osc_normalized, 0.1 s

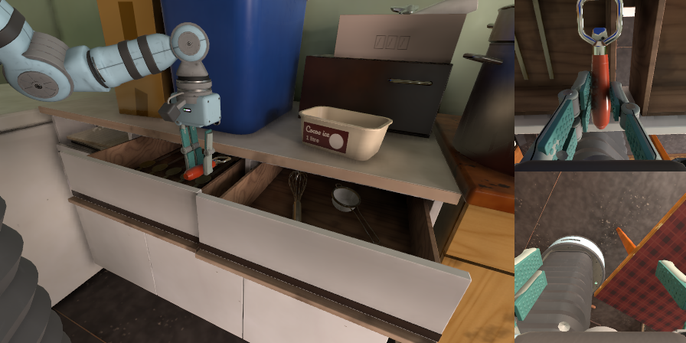R 454 -212 901, 0 0 -100, 0 -100 0, 120. L 369 371 860, 1 -1 -100, 81 -59 1, 22. Camera 396 -144 1097, 16 88 -45, 99 -17 3

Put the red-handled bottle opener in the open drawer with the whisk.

[0.000, 0.000, 0.000, 0.000, 0.000, 0.000, -1.00, 0.105, -0.082, 0.027, 0.025, -0.049, -0.016, 0.99]
